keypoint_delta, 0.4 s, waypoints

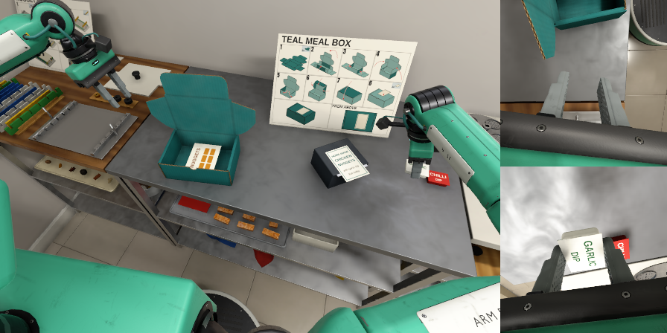R 443 574 411, 29 95 -13, 40 0 91, 44. L -372 424 556, 25 97 -5, -49 8 -87, 34. Base. Camera 1521, -3 80 59, 100 3 0

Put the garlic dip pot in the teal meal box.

R428450501519500518489500518 L500500500500500501500500501 B500500500
